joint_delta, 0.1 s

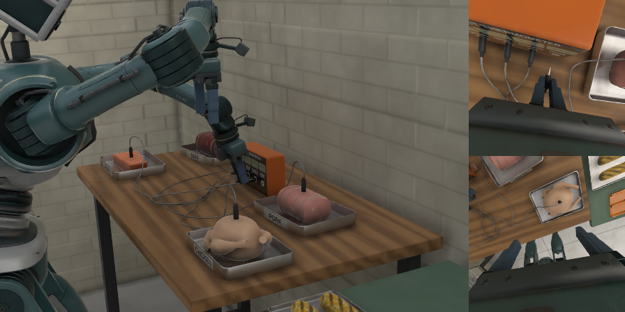R joints 118 35 -92 104 -64 98 -109, 400 -117 1164, 0 0 -100, 0 -100 0, 110. L joints 93 35 -110 90 -105 65 -111, 556 180 910, 29 4 -96, 15 -99 0, 11. Torso joints 422. Base. Camera 86 -1483 1446, 25 93 -26, 96 -28 -5

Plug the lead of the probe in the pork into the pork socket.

L482478500463495484492490 B500500500
